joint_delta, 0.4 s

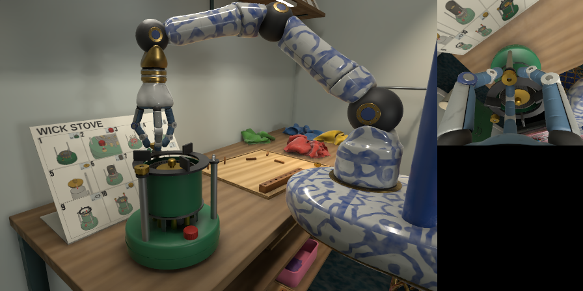R joints 3 47 64 83 -42 75 -144, 482 301 227, 0 2 -100, -88 -47 0, 31, tips 0 -24 146, 20 11 146, -20 12 146. Torso joints 575. Base. Camera -51 717 394, 60 -76 -25, -78 -63 1

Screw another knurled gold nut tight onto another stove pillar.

R514522539501466516290500t500500500i500500500m500500500
